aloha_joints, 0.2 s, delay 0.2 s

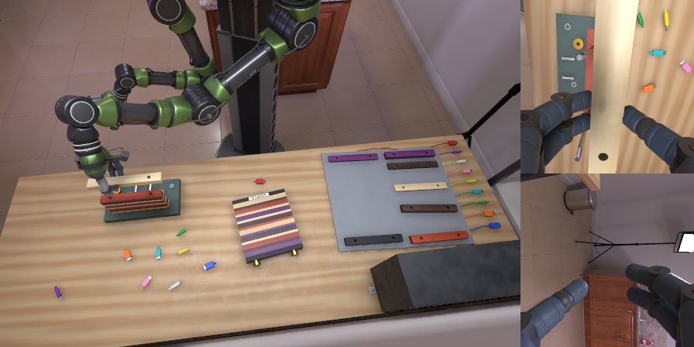R joints 50 -20 135 0 -80 0, 359 -553 967, 62 -74 -26, 17 -20 97, 34, tips 0 -26 146, 12 25 146, -12 25 146. L joints -36 64 62 145 102 46, 673 -137 1171, 0 0 -100, 91 42 0, 22, tips 0 20 144, 12 -20 146, -12 -19 146. Torso joints 608. Base. Camera 899 387 1923, -45 -15 -88, -32 95 0
[-0.632, 1.124, 1.085, 2.533, 1.777, 0.804, 0.18, 0.000, 0.020, 0.144, 0.012, -0.020, 0.146, -0.012, -0.019, 0.146, 0.875, -0.348, 2.355, 0.002, -1.395, -0.006, 0.27, 0.000, -0.026, 0.146, 0.012, 0.025, 0.146, -0.012, 0.025, 0.146, 0.608, 0.000, 0.000, 0.000]

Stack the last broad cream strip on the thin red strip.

[-0.707, 1.213, 0.851, 2.506, 1.700, 0.920, 0.06, 0.000, 0.002, 0.137, 0.012, -0.004, 0.140, -0.012, -0.003, 0.140, 0.876, -0.349, 2.355, 0.003, -1.394, -0.006, 0.27, 0.000, -0.026, 0.145, 0.012, 0.024, 0.146, -0.012, 0.024, 0.146, 0.608, 0.000, 0.000, 0.000]
